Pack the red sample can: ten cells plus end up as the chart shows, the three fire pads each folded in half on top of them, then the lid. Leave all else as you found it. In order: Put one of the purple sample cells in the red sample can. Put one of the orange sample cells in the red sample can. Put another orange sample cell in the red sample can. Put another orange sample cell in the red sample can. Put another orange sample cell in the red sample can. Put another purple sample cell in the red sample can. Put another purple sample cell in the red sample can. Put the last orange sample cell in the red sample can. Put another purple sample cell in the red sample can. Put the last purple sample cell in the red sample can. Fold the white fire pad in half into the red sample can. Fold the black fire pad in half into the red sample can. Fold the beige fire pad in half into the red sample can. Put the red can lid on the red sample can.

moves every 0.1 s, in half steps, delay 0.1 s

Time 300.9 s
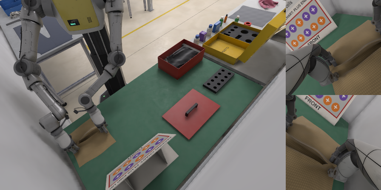C552 R367723326500600500562499422020t516533633i525569635m507570634r489544563e313631414 L405723355500600500438500579031t516467633i525428635m507413635r489457569e437655450

Rr500500502 L501498502500500500500m500511500
Rr500500503 Lt500495499i499502500m500502499
Lt501488498i499505499m500501499r500500497
R500496504 Lt501484497i499508499m500501499
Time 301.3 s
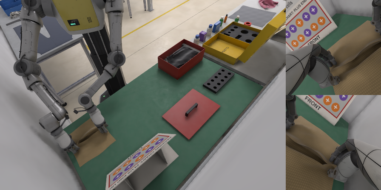C552 R367723326500600500562499422021t516532633i526569635m507570635r489545566e313631414 L405723355500600500438501579032t515470633i525426635m507418635r489457571e437655450

Lt501488497r500500497
Rt500501500i500498500m500498500 Lt499507502i501498501m500501501r500500502
Rt500506499i499496500m500496499r500500499 Lt499507503i501499501m500503501
Rt501511497i499494499m500494498r500500497 Lt499505503i501502501m500504501
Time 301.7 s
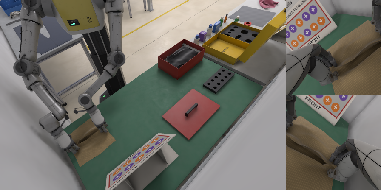C552 R367723326500600500562500422021t516532633i526568635m507569635r489545567e313631414 L405723355500600500438500579023t516464633i525429635m507419635r489457570e437655450

Rt501511497i499494499m500494498 Lm500505500
Rt500508498i500495499r500501497 Lt501496500i500504500m500505500
Rt499505499m500497499r500501497 Lt501495500i500505500m500505500
Rt499504499m500497499 Lt501495500i500505500m500505500
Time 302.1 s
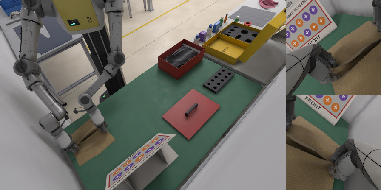C552 R367723326500600500562499422005t517542631i525562634m507564633r489545563e313631414 L405723355500600500438500579020t516465635i526433635m507424635r489457571e437655450

Rt499504499i500497499m500496499r500501498 Lt501495500i500505500m500506500
Rt499504499 Lt501495500i500505500m500506500
Rt499503500 Lt501494500i500505500m500506500
Rt499504500i499497500m500497500 Lt501493499i500505500m500506499
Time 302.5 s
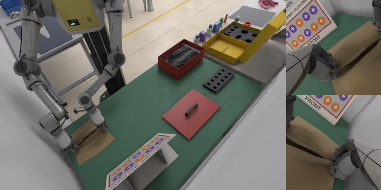C552 R367723326500600500562499422002t518543631i525561634m507562633r489546561e313631414 L405723355500600500438500579010t516462635i526440636m507431636r489457571e437655450

Rt499504499r500500499 Lt501492499i499506500m500506500
Rt500505498i499496499m499496499 Lt501492499i499506500m500506500
Rt500506498i499495499m499495499 Lt501492499i499507498m500505500
Rt500506498 Lt501494499m500506499
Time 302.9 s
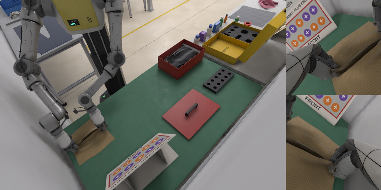C552 R367723326500600500562499422001t518543632i525560634m507561634r489546560e313631414 L405723355500600500438500579002t517459636i526444636m507437636r489457571e437655450

Rt500506499 Lt501496498i499503499m500506499
Rt500507498i500495498
Rt500508497m500495498 Lm500506500
Rt500508497i499494498 Lm500506500
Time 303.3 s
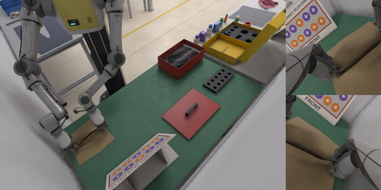C552 R367723326500600499562499422001t517543632i525560635m506560634r489546560e313631414 L405723355500600500438500579000t517461636i526446636m507442636r489457571e437655450

Rt500508497 Lt501495499m500506500
Rt500508497 Lt501491498i499503499m499503498
Rt500508497 Lt502485496i499506498m499505497r500500498
Rt500508497 Lt503479493i498509497m499508495r500500497
Rt500508497 Lt503479493r500500497
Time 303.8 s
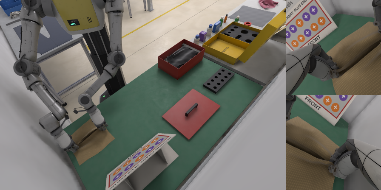C552 R367723326500600499562499422001t517543632i525560635m506560634r489546560e313631414 L405723355500600500438500579000t517461636i526446636m507444636r489457570e437655450

Rt500508497 Lt502480493r500500497
Rt500508497 Lt502480493r500500497
Rt500508497 Lt502480493r500500497
R500500504t500508497 Lt502480493r500499497
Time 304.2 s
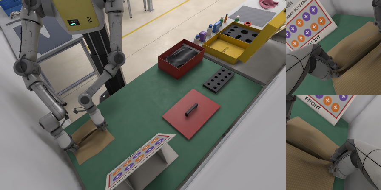C552 R367723326500600499562499422001t517543632i525560635m506560634r489546560e313631414 L405723355500600500438500579000t517460636i527446636m507444636r489456566e437655450

Rt500508497 Lt502480493r500499497
Rt500508497 Lt502480493r500499497
Rt500508497 Lt502480493r500499497
Rt500508497 Lt502480493
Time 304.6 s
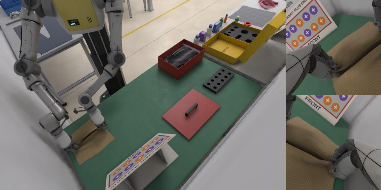C552 R367723326500600499562499422001t517543632i525560635m506560634r489546560e313631414 L405723355500600500438500579000t517460636i527446636m507444636r489455562e437655450

Rt500508497 L502502503t502480493r500499499
Rt500508497 Lt502480493r500499499
Rt500508497 Lt502480493
R500500504t500508497 Lt502480493
Rt500508497 Lt502480493
Rt500508497 Lt502480493
Rt500508497 Lt502480493
Rt500508497 Lt502480493
Rt500508498 Lt502480493
Rt500508498 Lt502481494i497508497m499507496
Rt500508497 L502498503t501492497i499499500m499498498r500501503
Rt500509497 L502494503t498508498i501485501m500485499r500502508
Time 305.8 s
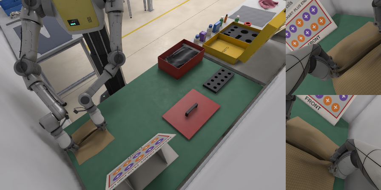C552 R367723326500600499562499422001t517543632i525560635m506560634r489546560e313631414 L405723355500600500438500579000t517460636i527445636m507444636r489454560e437655450

Rt500509497 L500490504497500499500t497518499i500478500m500481499
Rt500509497 L498490505t497520499i499477498m500480500r500501506
Rt500508497 L497492506t498513500i499486499m500489501r500501505
Rt500508497 L495494507499500498500t499504500i499495500
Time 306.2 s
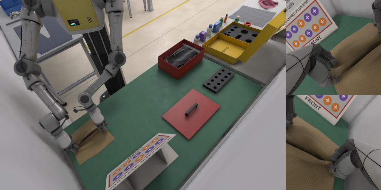C552 R367723326500600499562499422001t517543632i525560635m506560634r489546560e313631414 L405721356501600499438501579037t514476634i526423635m507423635r489456569e438656450

Rt500508497 L495496507m500499500
Rt500509497 L495498507i500501500
Rt500509497 L497498506
Rt500509497 L497498506497500499500
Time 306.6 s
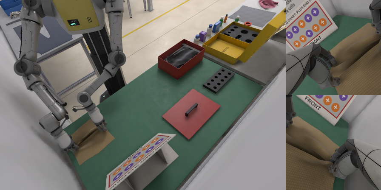C552 R367723326500600499562499422001t517543632i525560635m506560634r489546560e313631414 L404721357501600498438502579041t514478634i526421636m507420635r489457572e437657451

Rt500508497 L498498508
Rt500508497 L496498509
Rt500509497 L497500506
Rt500509497 L497502506
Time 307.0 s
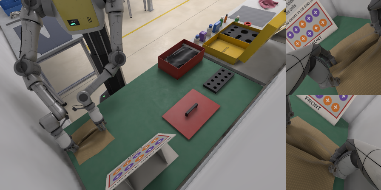C552 R367723326500600499562499422001t517543632i525560635m506560634r489546560e313631414 L403721358502600497438503579041t514478634i526421636m507420635r489457572e437657452

Rt500509497 L498504505
Rt500508497 L500504504
Rt500509497 L499504503
Rt500509497 L499506503
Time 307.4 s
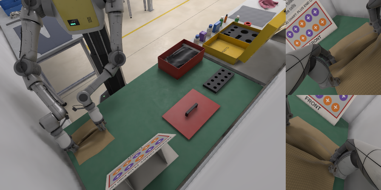C552 R367723326500600499562499422001t517543632i525560635m506560634r489546560e313631414 L403722359502600497438503579041t514478634i526421636m507420635r489457572e437657453

Rt500509497 L501506502
Rt500508497 L501504502
Rt500508497
Rt500508497
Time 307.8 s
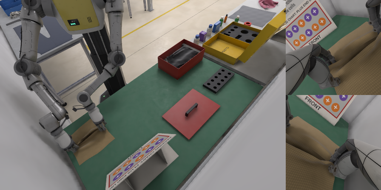C552 R367723326500600499562499422001t517543632i525560635m506560634r489546560e313631414 L402723359501600497438503579041t514478634i526421636m507420635r489457572e436657452

Rt500509497
Rt500509497
Rt500509497
Rt500508497
Rt500508497 Lt500497500i500503500m500502500
Rt500509497 L503504501t501495500i500505500m500505500
Rt500509497 L506504499i500505500
Rt500508497 L507504496496500498500i500505500m500505500
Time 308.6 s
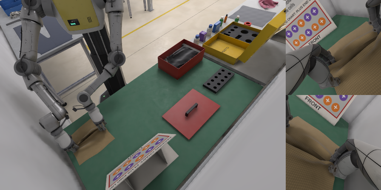C552 R367723326500600499562499422001t517543632i525560635m506560634r489546560e314631414 L403723359501600498438503579036t514478634i526425636m507424635r489457572e436657452

R500500504t500508497 L507504496t500499500i500505500m500505500
Rt500508497 L507504496i500505500m500505500
Rt500508497 L509504495i500506500m500505500
Rt500508497 L509504495496498498500i500506500m500505500
